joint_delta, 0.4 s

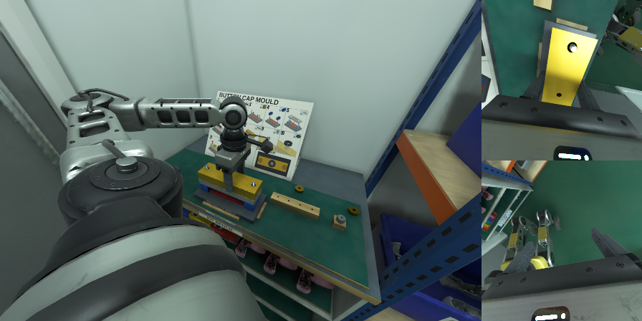R joints 150 89 -106 143 -52 114 -118, 200 -299 1053, 0 0 -100, 0 -100 0, 110. L joints 78 103 -76 133 93 -90 -30, 263 390 921, 0 0 -100, -87 -50 0, 58. Torso joints 361. Base. Head 58 35. Camera 87 75 1251, 43 69 -58, 85 -53 0

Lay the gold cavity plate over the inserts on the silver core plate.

L499500500499500501499515 E499500
